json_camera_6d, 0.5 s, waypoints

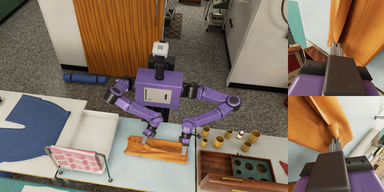R -1 324 1557, -41 83 37, -49 14 -86, 4. L 274 396 1519, -10 97 20, 13 -19 97, 2. Base. Camera 2215, 1 -68 -73
{"right": {"position": [-0.001, 0.324, 1.557], "rotation": [0.770, 0.538, -0.344, -0.485, 0.143, -0.863], "gripper": 0.004}, "left": {"position": [0.274, 0.396, 1.519], "rotation": [-0.987, -0.125, 0.105, 0.127, -0.187, 0.974], "gripper": 0.002}, "base": [0.000, 0.000, 0.000]}

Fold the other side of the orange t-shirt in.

{"right": {"position": [-0.010, 0.327, 1.500], "rotation": [0.791, 0.609, -0.064, -0.346, 0.359, -0.867], "gripper": 0.004}, "left": {"position": [0.270, 0.405, 1.484], "rotation": [-0.986, -0.118, 0.115, 0.153, -0.386, 0.910], "gripper": 0.003}, "base": [0.000, 0.000, 0.000]}
